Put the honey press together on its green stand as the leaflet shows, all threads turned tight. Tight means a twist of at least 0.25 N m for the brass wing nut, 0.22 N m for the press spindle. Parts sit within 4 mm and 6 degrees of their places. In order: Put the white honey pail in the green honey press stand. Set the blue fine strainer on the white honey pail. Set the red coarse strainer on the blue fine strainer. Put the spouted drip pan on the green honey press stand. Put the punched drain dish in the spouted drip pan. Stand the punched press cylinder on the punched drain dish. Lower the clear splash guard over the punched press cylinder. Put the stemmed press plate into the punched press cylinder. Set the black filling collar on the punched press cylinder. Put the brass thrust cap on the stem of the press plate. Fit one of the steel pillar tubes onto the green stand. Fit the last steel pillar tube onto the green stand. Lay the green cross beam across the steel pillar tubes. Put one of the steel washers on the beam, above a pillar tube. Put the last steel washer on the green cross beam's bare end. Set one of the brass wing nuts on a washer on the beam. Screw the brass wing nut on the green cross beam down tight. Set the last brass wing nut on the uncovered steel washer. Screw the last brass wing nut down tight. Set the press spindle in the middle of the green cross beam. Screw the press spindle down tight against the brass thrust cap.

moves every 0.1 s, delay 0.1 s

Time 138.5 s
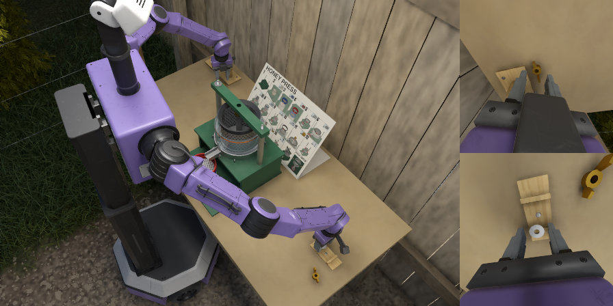C553 R583849401500600500419500442046e519746376 L488841614500600500402500480040e425737588

R501501501501500499462
R501502500500500500500
R501498500
R501493500500500500500
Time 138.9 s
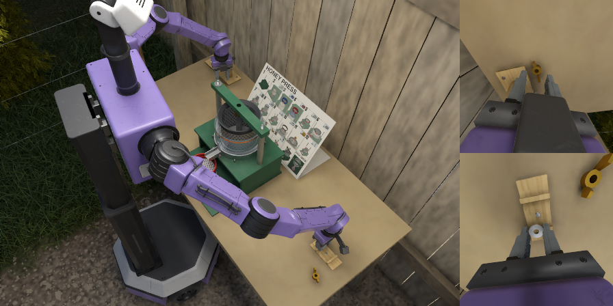C553 R583849400500600500418500442029e519746376 L488841614500600500402500480040e425737588

R498485503
R493478508
R485469518e494484482
R478460528e490481478
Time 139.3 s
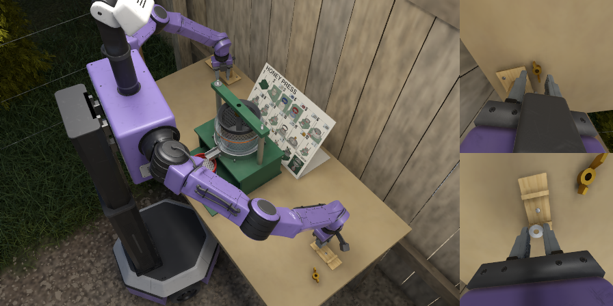C553 R582844402500600500418500442029e518744374 L488841614500600500402500480040e425737588

R473453535
R470449538
R469448539
R469448539
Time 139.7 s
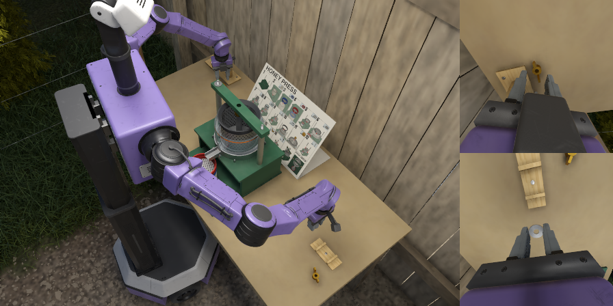C553 R571826415501600500418501442029e514735365 L488841614500600500402500480040e425737588

R469448539
R469448540
R469448540
R469448539e503491504
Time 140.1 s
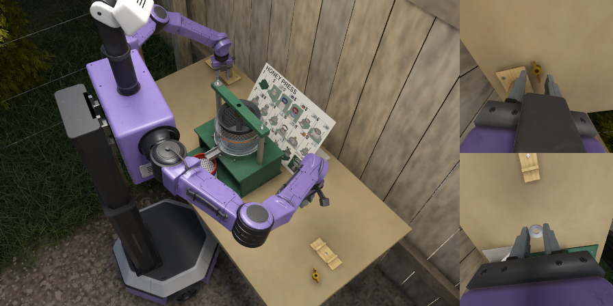C553 R562811427501600500418501442029e513731364 L488841614500600500402500480040e425737588

R469448539
R468448539
R468447539
R468448539
